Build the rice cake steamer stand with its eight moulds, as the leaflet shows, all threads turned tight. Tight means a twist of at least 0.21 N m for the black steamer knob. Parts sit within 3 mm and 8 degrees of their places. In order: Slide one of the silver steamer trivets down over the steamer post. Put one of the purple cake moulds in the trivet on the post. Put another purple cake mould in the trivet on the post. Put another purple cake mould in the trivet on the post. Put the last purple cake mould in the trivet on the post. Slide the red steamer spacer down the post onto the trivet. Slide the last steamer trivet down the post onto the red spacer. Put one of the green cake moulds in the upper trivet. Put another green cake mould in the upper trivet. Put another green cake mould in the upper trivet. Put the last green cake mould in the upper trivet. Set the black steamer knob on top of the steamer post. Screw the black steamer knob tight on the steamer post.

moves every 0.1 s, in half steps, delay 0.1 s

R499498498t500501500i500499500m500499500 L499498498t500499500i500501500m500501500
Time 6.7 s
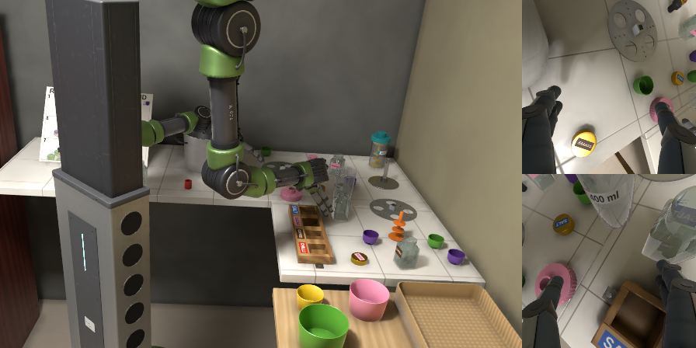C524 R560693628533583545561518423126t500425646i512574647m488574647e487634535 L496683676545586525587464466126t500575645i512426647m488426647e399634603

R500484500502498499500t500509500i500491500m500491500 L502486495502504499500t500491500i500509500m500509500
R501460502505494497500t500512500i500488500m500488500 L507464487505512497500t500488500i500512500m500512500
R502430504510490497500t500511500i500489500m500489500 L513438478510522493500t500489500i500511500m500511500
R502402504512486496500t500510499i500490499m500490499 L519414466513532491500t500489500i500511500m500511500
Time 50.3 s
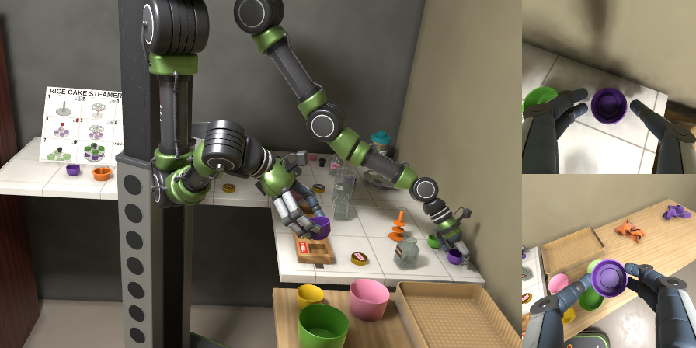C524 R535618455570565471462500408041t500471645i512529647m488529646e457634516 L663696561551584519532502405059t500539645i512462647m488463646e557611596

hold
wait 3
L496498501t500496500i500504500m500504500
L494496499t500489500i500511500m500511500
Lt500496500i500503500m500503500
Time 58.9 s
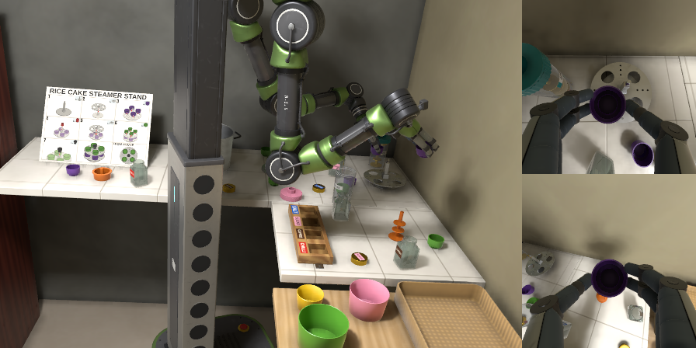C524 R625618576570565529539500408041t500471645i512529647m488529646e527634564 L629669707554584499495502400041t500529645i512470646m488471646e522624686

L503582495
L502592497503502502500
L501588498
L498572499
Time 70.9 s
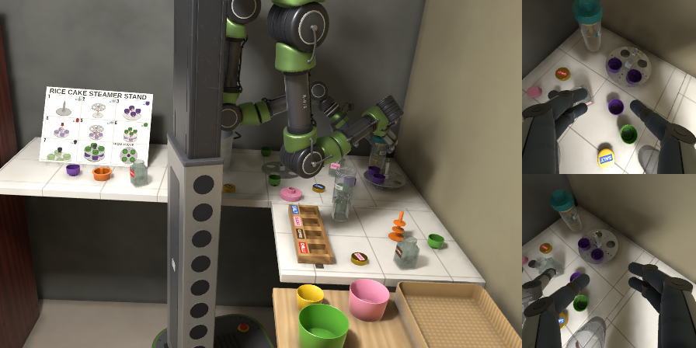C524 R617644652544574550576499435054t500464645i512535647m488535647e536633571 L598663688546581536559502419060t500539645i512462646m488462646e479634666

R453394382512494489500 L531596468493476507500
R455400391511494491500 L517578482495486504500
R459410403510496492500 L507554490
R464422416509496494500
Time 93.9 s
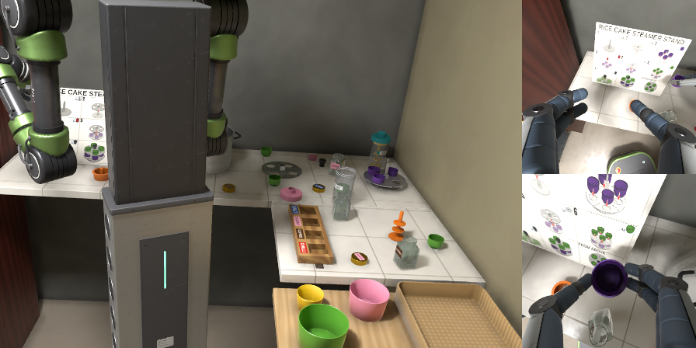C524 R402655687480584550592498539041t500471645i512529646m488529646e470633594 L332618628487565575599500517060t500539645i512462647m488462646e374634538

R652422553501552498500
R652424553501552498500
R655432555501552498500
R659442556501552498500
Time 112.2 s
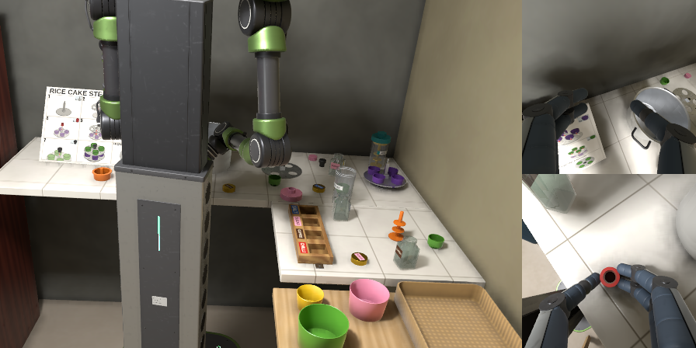C524 R448697654457586528551498586020t500481645i512519646m488518647e516630577 L408618717530565570592500461060t500539645i512462647m488462646e394634618

R502494498
R504472500
R514450503500504500500
R545438512500514500500
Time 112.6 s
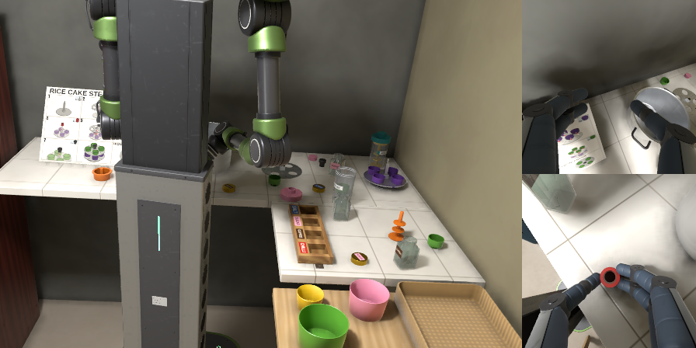C524 R448695654457586528551498586019t500482645i512518646m488517646e516630576 L408618717530565570592500461060t500539645i512462647m488462646e394634618

R582442521500526500500
R624452533500540500500
R651462542500550498500
R666468547498556498500
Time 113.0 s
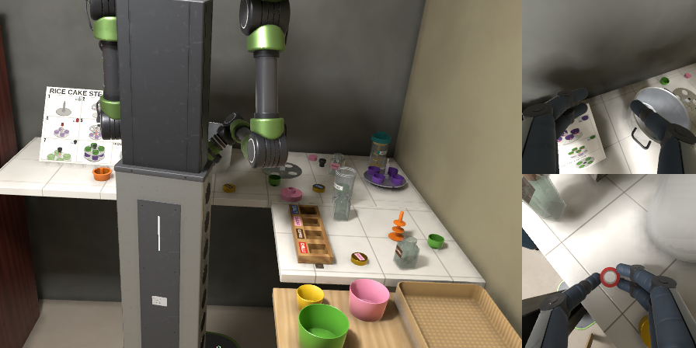C524 R461686658461586533563498578019t500482645i512518646m488517646e509627568 L408618717530565570592500461060t500539645i512462647m488462646e394634618

R674470548498558498500
R676470550498558498500
R678470552498558496500
R680470552498560496500
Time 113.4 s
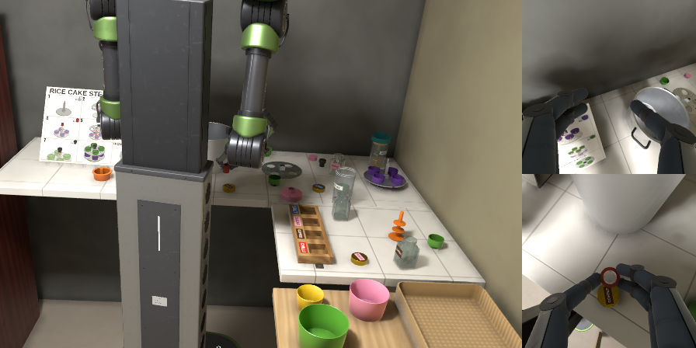C524 R488681666473586543583499555019t500482645i512518646m488517646e494628571 L407618716530564570592500461060t500539645i512462647m488462646e394634618

R680470550498560496500
R680470550498560498500
R680470552498560498500
R680470552498560498500
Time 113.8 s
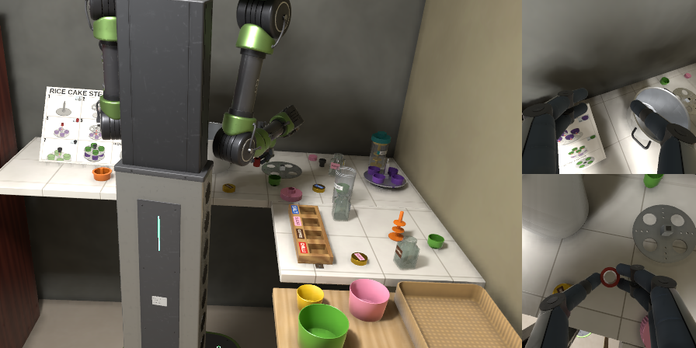C524 R516677675488587548596499526019t500482645i512518646m488517646e491631584 L407618717530565570592500461060t500539645i512462647m488462646e394634618

R682470553498560498500
R680470552498560498500
R680468552498560498500
R678468552498560500500
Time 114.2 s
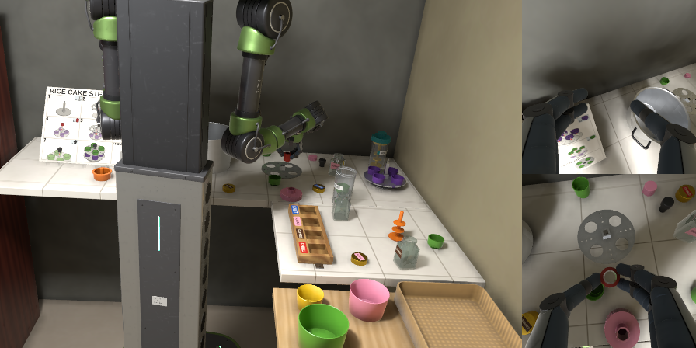C524 R545672684504588548600498494019t500482645i512518646m488517646e500634598 L408618717530565570592500461060t500539645i512462647m488462646e394634618

R678466554498558500500
R678468554498558500500
R678466554498558500500
R678468552498560498500
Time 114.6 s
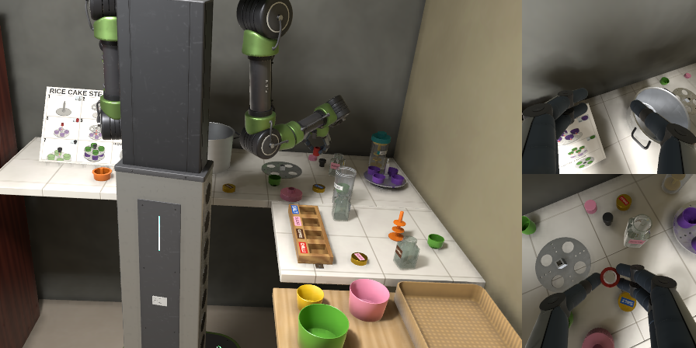C524 R573668692518588543593499464019t500482645i512518646m488517646e515633610 L408618717530565570592500461060t500539645i512462647m488462646e394634618

R678468550500560498500
R679472540500558500500
R680476528500556500500
R678482510498552500500
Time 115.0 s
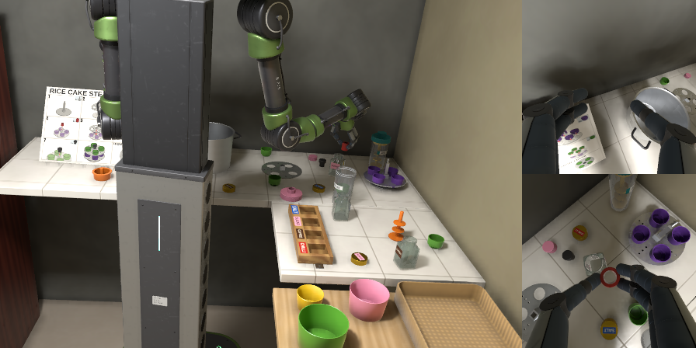C524 R602663700530589534577498436019t500482645i512518646m488517646e532628621 L408618717530565570592500461060t500539645i512462647m488462646e394634618

R671488495498548500500
R654492486498542500500
R632498482498536500500
R596508485500526500500
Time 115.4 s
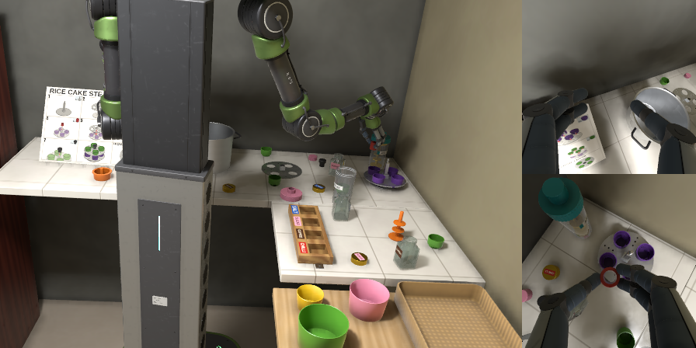C524 R629662699537590524558498419019t500482645i512518646m488517646e547620627 L408618717530565570592500461060t500539645i512462647m488462646e394634618

R561518489500518500500
R529518495
hold
hold
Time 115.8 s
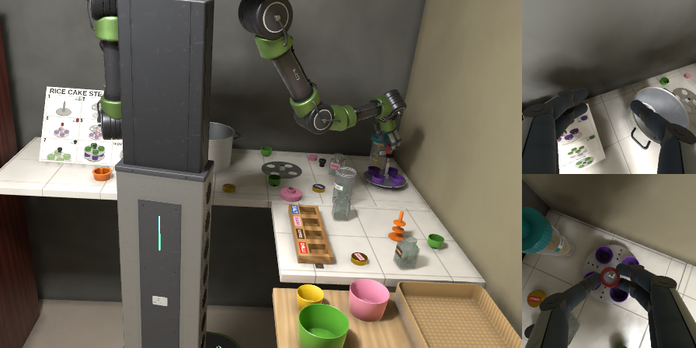C524 R640664698539590521550498413019t500482645i512518646m488517646e551617629 L408618716530565570592500461060t500539645i512462647m488462646e394634618

R498500498500500498500
R498498498
hold
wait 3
R496496498
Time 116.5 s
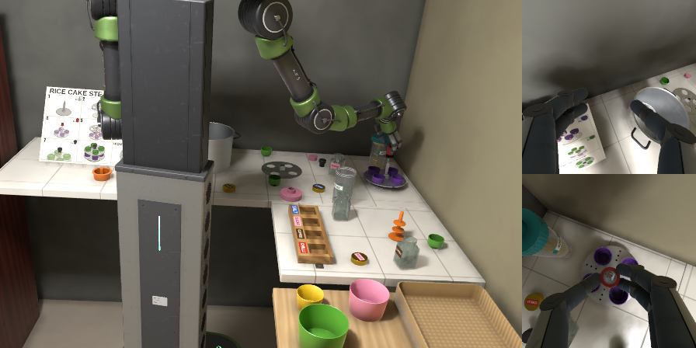C524 R640665698540589520549498413019t500482645i512518646m488517646e551617629 L408618717530565570592500461060t500539645i512462647m488462646e394634618

hold
R496496498
R496496498
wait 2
R494510497501500494500
R494524497501502490500
R494538495
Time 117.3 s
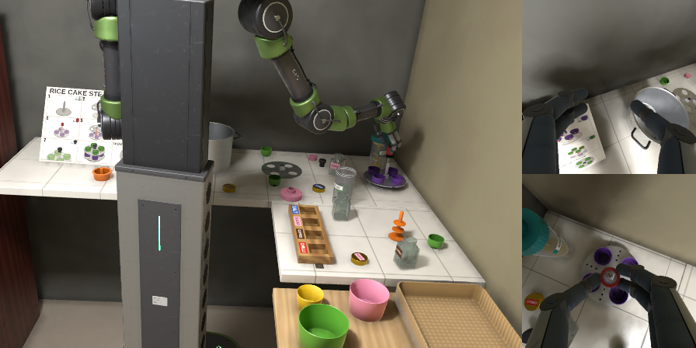C524 R639666698541589520549497413019t500482645i512518646m488517646e550618628 L408618717530565570592500461060t500539645i512462647m488462646e394634618

R496542498
R496542498
R496540498502500498500
R498540498
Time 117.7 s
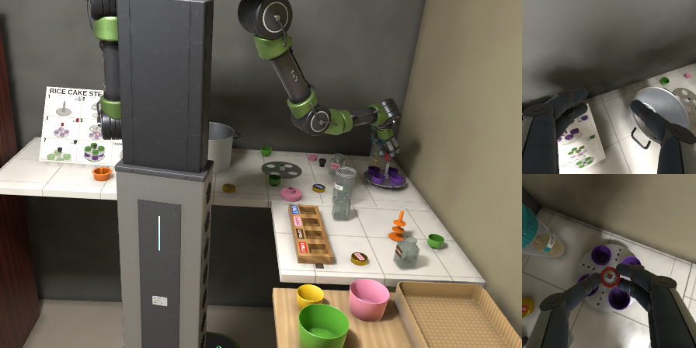C524 R639673698544588520549496413019t500482645i512518646m488517646e549619628 L408618717530565570592500461060t500539645i512462647m488462646e394634618

R498542498
R498548498
R498550498500500500500
R496546498
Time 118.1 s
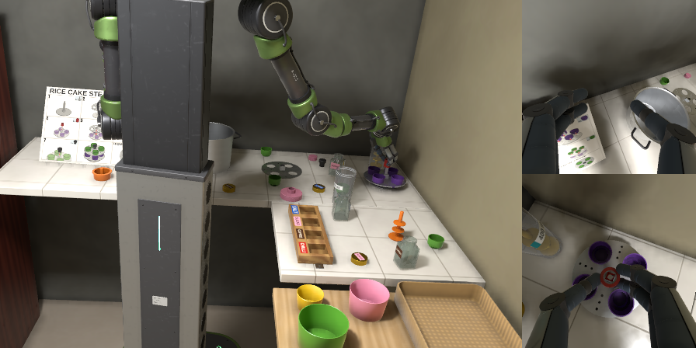C524 R639681698544587521549497413019t500482645i512518646m488517646e549618628 L408618717530565570592500461060t500539645i512462647m488462646e394634618

R498536498
R498522498
hold
hold
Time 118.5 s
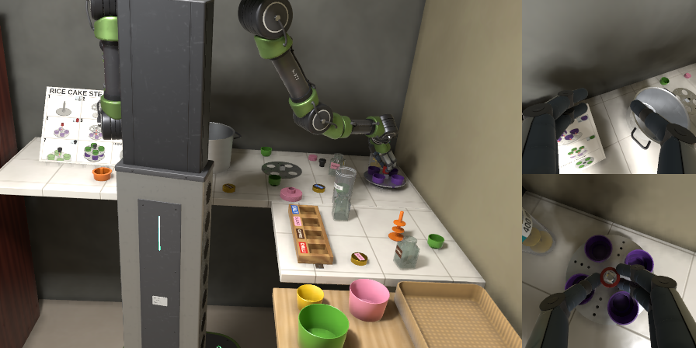C524 R639686698544587521549496413019t500482645i512518646m488517646e550618628 L408618717530565570592500461060t500539645i512462647m488462646e394634618

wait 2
Rt500503499i500497499m500496499
Rt500499500i500499500m500499500
Rt500498500i500502500m500502500
R498496500t500498500i500503500m500503500
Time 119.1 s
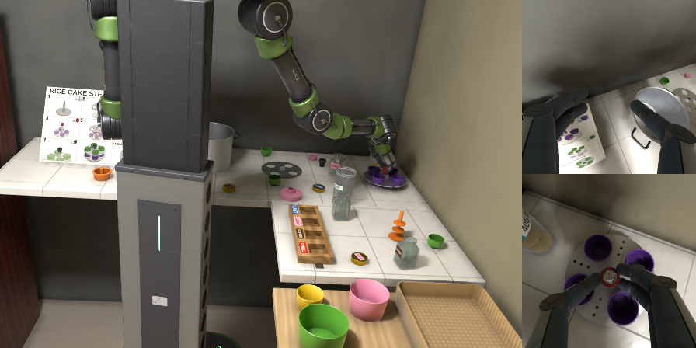C524 R639686698544587521549496413021t500480645i512519647m488518647e550618628 L408618717530565570592500461060t500539645i512462647m488462646e394634618

R498484500t500497500i500504500m500504500
R496470498t500495500i500506500m500506500
R496450498t500495500i500504500
R496436498i500503500m500504500
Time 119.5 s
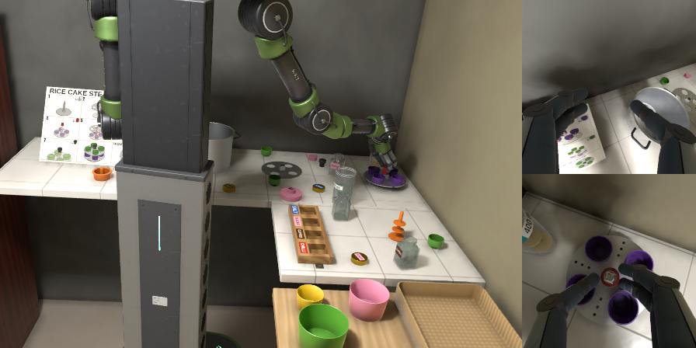C524 R639684698544587521549496413030t500476645i512523647m488523647e549618628 L408618717530565570592500461060t500539645i512462647m488462646e394634618

R498426498
R498426498
R498446498
R498468498
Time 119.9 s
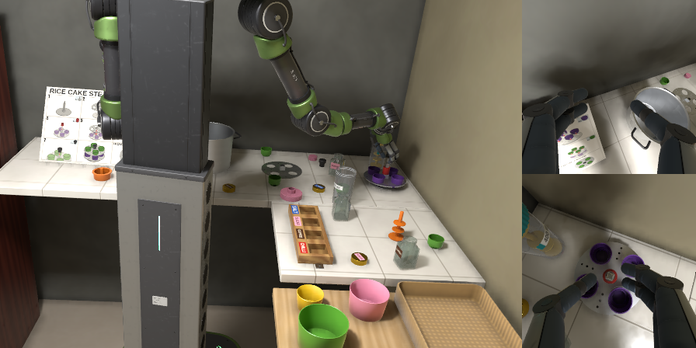C524 R639673698544587521549496413034t500474645i512525647m488525647e548619627 L408618716530565570592500461060t500539645i512462647m488462646e394634618

hold
hold
hold
R474496502500502502500t500498500i500502500m500502500
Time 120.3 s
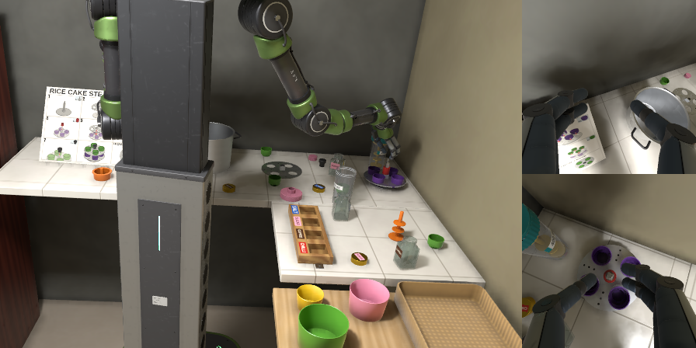C524 R639671698544587521549496413034t500474645i512525647m488525647e548619627 L408618717530565570592500461060t500539645i512462647m488462646e394634618

R447496505500504504500
R415496510497506506500
R390496516497508506500
R366496518495512508500
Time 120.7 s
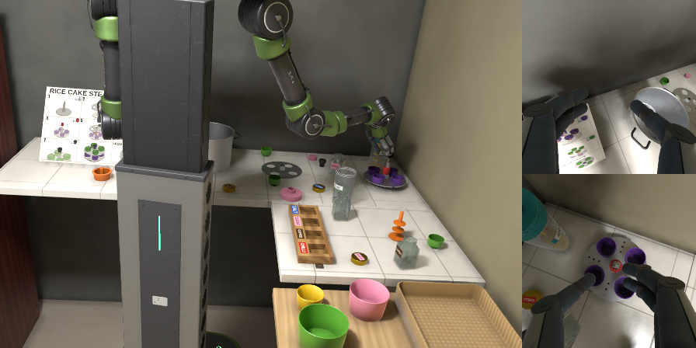C524 R629670699542589519546497411038t500472645i512527647m488527647e541623626 L408618717530565570592500461060t500539645i512462647m488462646e394634618

R347496522497514508500
R335496523497516510500
R331496523497516510500
R329496523497516512500
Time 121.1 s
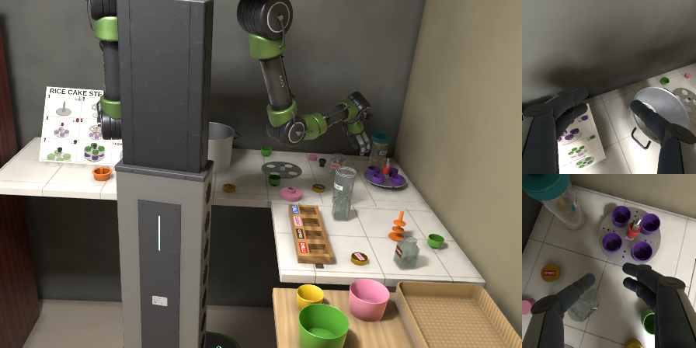C524 R604670703539591514539497408038t500472645i512527647m488527647e526629621 L408618717530565570592500461060t500539645i512462647m488462646e394634618

R327496523497514512500
R327498523497514512500
R327498523497516512500
R327498523497516512500
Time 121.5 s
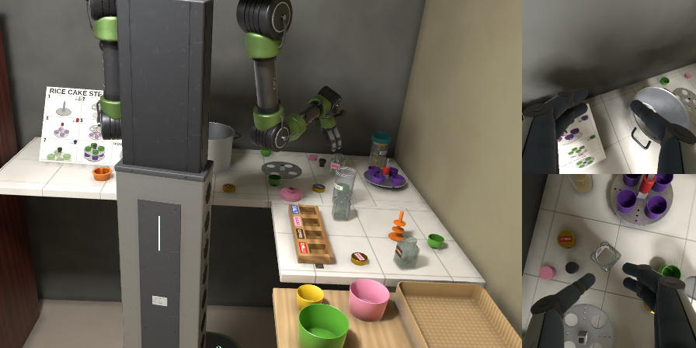C524 R577670707535593509532497405038t500472645i512527647m488527647e514632616 L408618717530565570592500461060t500539645i512462647m488462646e394634618

R329498523497516512500
R335498521499514512500
R346498520499514512500
R366506516499512510500
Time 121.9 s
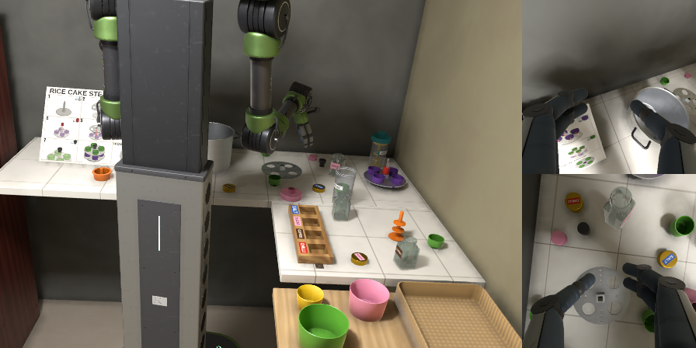C524 R551670711530595505524497403038t500472645i512527647m488527647e508633612 L408618717530565570592500461060t500539645i512462647m488462646e394634618

R392516514499510510500
R429530508
R462538503
R484532499
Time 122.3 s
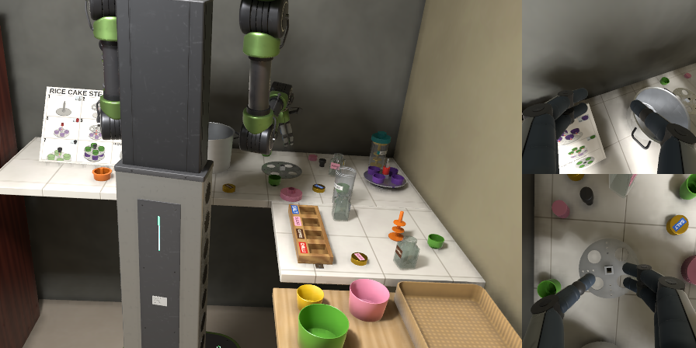C524 R537673712526596503519498402038t500472645i512527647m488527647e506633611 L407618717530565570592500461060t500539645i512462647m488462646e394634618

hold
hold
hold
hold
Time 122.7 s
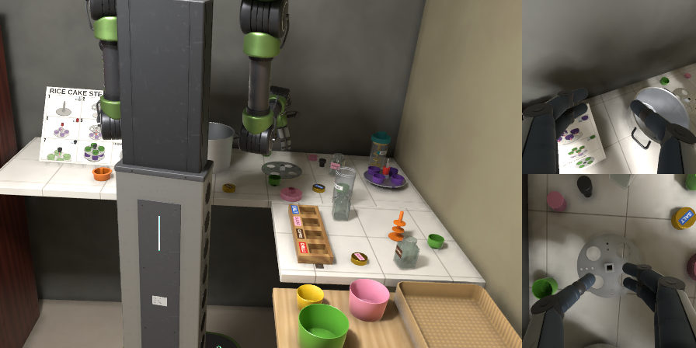C524 R536676712526597503520498402038t500472645i512527647m488527647e506634610 L408618717530565570592500461060t500539645i512462647m488462646e394634618

hold
hold
hold
R502500498
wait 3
R500518498
R500540498
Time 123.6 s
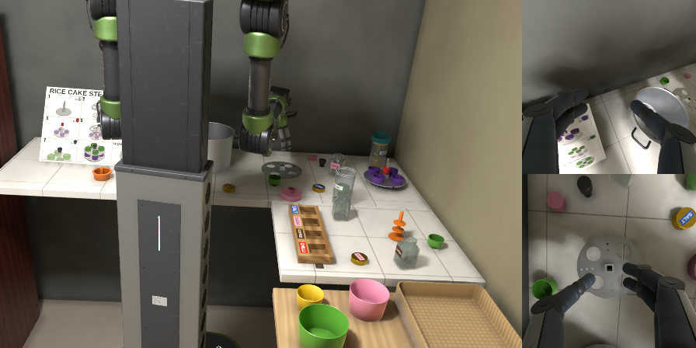C524 R536676713526597503520498402038t500472645i512527647m488527647e506634610 L408618717530565570592500461060t500539645i512462647m488462646e394634618

R500566498
R498582498
R498586498
R498582498
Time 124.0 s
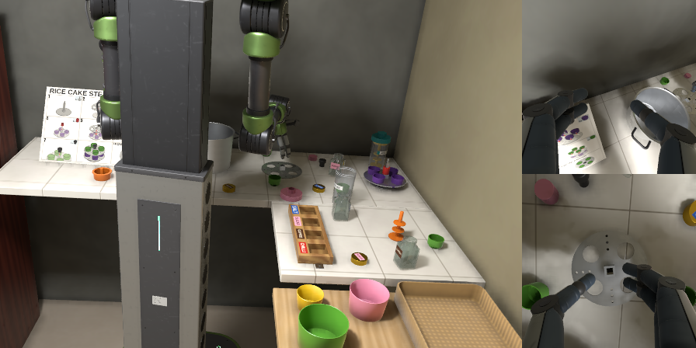C524 R536688713526597503519498402038t500472645i512527647m488527647e506634610 L408618717530565570592500461060t500539645i512462647m488462646e394634618

R500568498
R500554498
R500534498
hold
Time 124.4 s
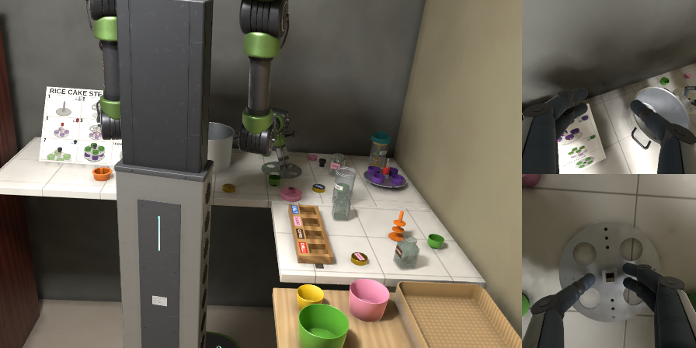C524 R536698713526597503519498402038t500472645i512527647m488527647e506634610 L408618717530565570592500461060t500539645i512462647m488462646e394634618

hold
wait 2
R498498498t500508500i500492500m500491500
R496498498t500511500i500488500m500488500
Rt500508500i500492500m500492500
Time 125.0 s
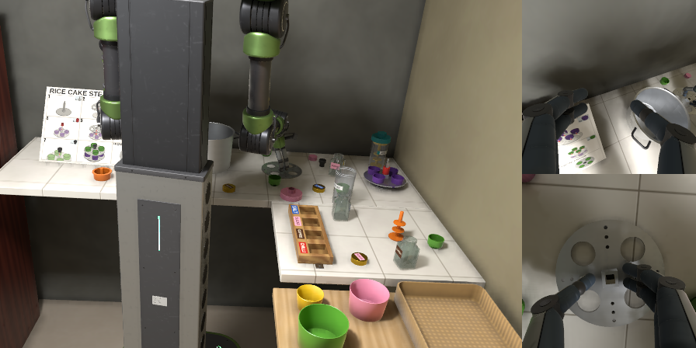C524 R536699713526597503520498402032t500475645i512524647m488524647e506634610 L408618717530565570592500461060t500539645i512462647m488462646e394634618

Rt500504499i500496499m500496499
Rt500508497i500493497m500493497
Rt500514494i500489496m500489496
Rt500514494i500489496m500489496
Rt500514494i500488496m500488496
hold
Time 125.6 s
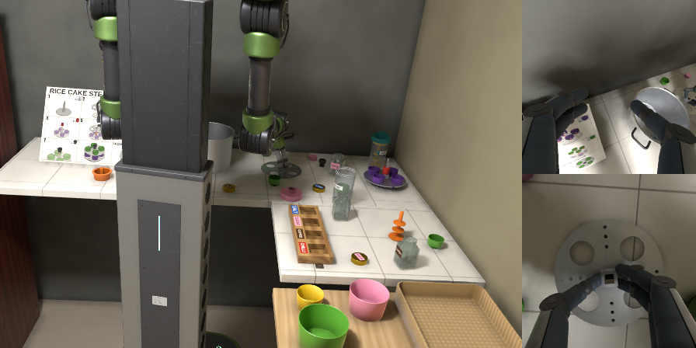C524 R536699713526597503520498402017t500483644i512517646m488517646e506634610 L408618717530565570592500461060t500539645i512462647m488462646e394634618

R500494498
R502474498
R506448497
R525424494
R547406490500502500500
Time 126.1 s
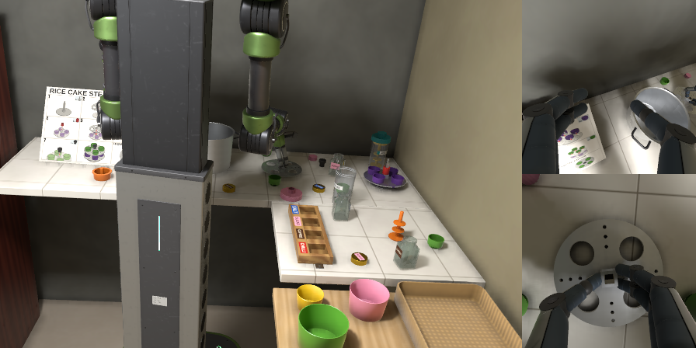C524 R536694713526597503520498402017t500483644i512517646m488517646e506634609 L408618717530565570592500461060t500539645i512462647m488462646e394634618

R577396487500504500500
R602390483500506500500
R624394481500506500500
R639404478500506500500
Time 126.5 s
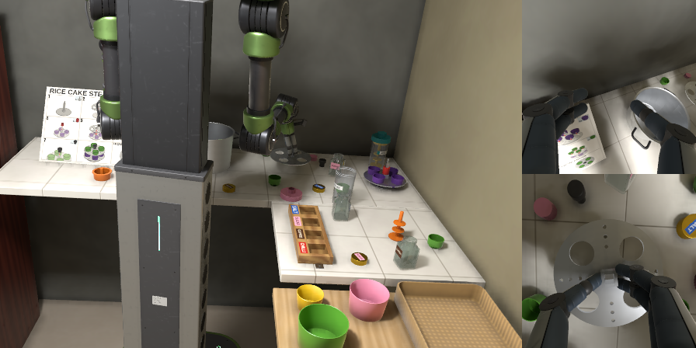C524 R548679711525597503518498402017t500483644i512517646m488517646e508633612 L408618717530565570592500461060t500539645i512462647m488462646e394634618

R653426478500506500500
R661446474500506500500
R667468475500506498500
R671484473500508498500
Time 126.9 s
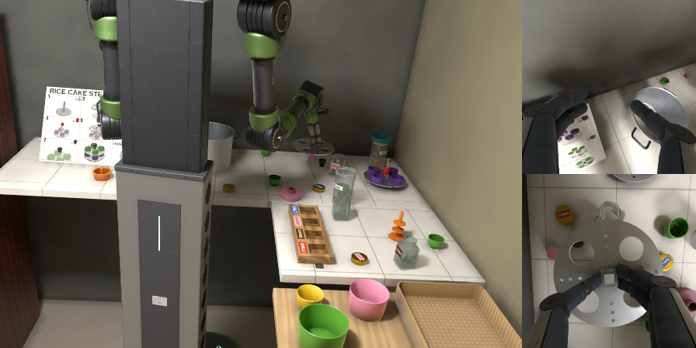C524 R572667708525597502514499401017t500483644i512517646m488517646e516632619 L408618717530565570592500461060t500539645i512462647m488462646e394634618

R673492473500508498500
R673496471500508498500
R673496473500508498500
R669496473500508498500
